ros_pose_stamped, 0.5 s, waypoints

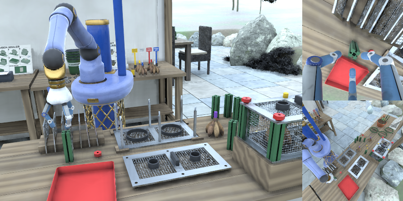R 614 29 170, -2 0 -100, -23 97 0, 53, tips 0 -40 146, 28 16 146, -28 16 146. Base. Camera 1548 436 584, -94 -7 -33, -6 100 -3
pose: {position: {x: 0.6144, y: 0.0291, z: 0.1697}, orientation: {x: 0.118, y: -0.993, z: 0.000, w: 0.008}}
gripper: {position: 0.0534}
thumb: {thumb_x: 0.0000, thumb_y: -0.0398, thumb_z: 0.1464}
index: {index_x: 0.0278, index_y: 0.0160, index_z: 0.1456}
middle: {middle_x: -0.0280, middle_y: 0.0158, middle_z: 0.1456}
base: {forward: 0.0000, left: 0.0000, turn_left: 0.000}

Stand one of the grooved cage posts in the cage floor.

pose: {position: {x: 0.6142, y: 0.0286, z: 0.1707}, orientation: {x: 0.118, y: -0.993, z: 0.000, w: 0.005}}
gripper: {position: 0.0560}
thumb: {thumb_x: 0.0000, thumb_y: -0.0362, thumb_z: 0.1463}
index: {index_x: 0.0308, index_y: 0.0181, index_z: 0.1460}
middle: {middle_x: -0.0310, middle_y: 0.0180, middle_z: 0.1460}
